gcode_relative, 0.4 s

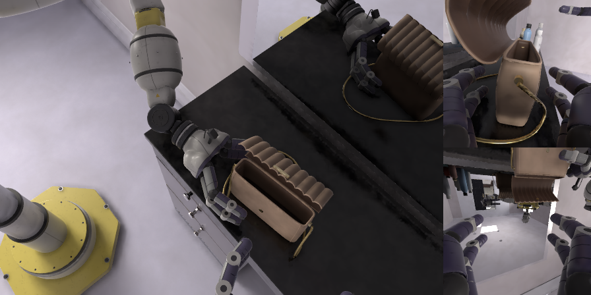R 976 -165 316, 32 94 -6, -95 32 -2, 169, tips 29 -98 235, 29 97 235, -29 98 235, -29 -97 235. L 905 94 64, 87 -47 -14, -46 -88 12, 160, tips 29 93 235, 29 -93 235, -29 -93 234, -29 93 234. Camera 863 -272 1018, -7 45 -89, 99 16 0

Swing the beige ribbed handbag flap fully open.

T1 G91 G1 X0.0 Y0.0 Z0.0 A0.0 B0.0 C0.0 S170.0
T2 G91 G1 X-32.9 Y13.8 Z5.4 A0.0 B0.0 C0.0 S159.8
